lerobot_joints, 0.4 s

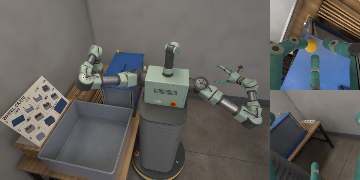R joints 122 123 -112 119 -50 60 -113, 332 -412 1041, 70 70 -13, 27 -43 -86, 142, tips 0 -82 146, 71 41 146, -71 41 146. L joints 67 139 -51 131 -108 118 16, 78 530 1045, -1 11 -99, 52 85 9, 31, tips 0 24 145, 20 -12 145, -20 -11 145. Torso joints 296. Base. Camera -895 -4 1892, 71 17 -68, 21 -98 -3
{"right_j1.pos": 122.4, "right_j2.pos": 123.3, "right_j3.pos": -111.9, "right_j4.pos": 119.1, "right_j5.pos": -49.8, "right_j6.pos": 60.3, "right_j7.pos": -112.5, "right_grip.pos": 100, "right_thumb_x.pos": 0.0, "right_thumb_y.pos": -81.7, "right_thumb_z.pos": 146.4, "right_index_x.pos": 71.4, "right_index_y.pos": 41.4, "right_index_z.pos": 146.4, "right_middle_x.pos": -71.1, "right_middle_y.pos": 40.8, "right_middle_z.pos": 146.2, "left_j1.pos": 67.2, "left_j2.pos": 139.5, "left_j3.pos": -51.4, "left_j4.pos": 130.6, "left_j5.pos": -107.7, "left_j6.pos": 117.8, "left_j7.pos": 16.5, "left_grip.pos": 22, "left_thumb_x.pos": 0.0, "left_thumb_y.pos": 24.2, "left_thumb_z.pos": 145.2, "left_index_x.pos": 20.1, "left_index_y.pos": -11.9, "left_index_z.pos": 145.1, "left_middle_x.pos": -19.9, "left_middle_y.pos": -11.4, "left_middle_z.pos": 144.9, "t1.pos": 295.8, "forward.pos": 0.0, "left.pos": 0.0, "turn_left.pos": 0.0}

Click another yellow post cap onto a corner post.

{"right_j1.pos": 122.4, "right_j2.pos": 123.3, "right_j3.pos": -112.0, "right_j4.pos": 119.1, "right_j5.pos": -49.8, "right_j6.pos": 60.3, "right_j7.pos": -112.5, "right_grip.pos": 100, "right_thumb_x.pos": 0.0, "right_thumb_y.pos": -82.5, "right_thumb_z.pos": 146.9, "right_index_x.pos": 71.3, "right_index_y.pos": 41.3, "right_index_z.pos": 146.5, "right_middle_x.pos": -71.1, "right_middle_y.pos": 40.7, "right_middle_z.pos": 146.3, "left_j1.pos": 63.4, "left_j2.pos": 137.4, "left_j3.pos": -57.6, "left_j4.pos": 116.4, "left_j5.pos": -116.9, "left_j6.pos": 111.5, "left_j7.pos": -0.8, "left_grip.pos": 27, "left_thumb_x.pos": 0.0, "left_thumb_y.pos": 26.5, "left_thumb_z.pos": 146.3, "left_index_x.pos": 22.8, "left_index_y.pos": -13.4, "left_index_z.pos": 146.0, "left_middle_x.pos": -22.9, "left_middle_y.pos": -13.1, "left_middle_z.pos": 145.8, "t1.pos": 296.0, "forward.pos": -0.2, "left.pos": 0.0, "turn_left.pos": 0.0}
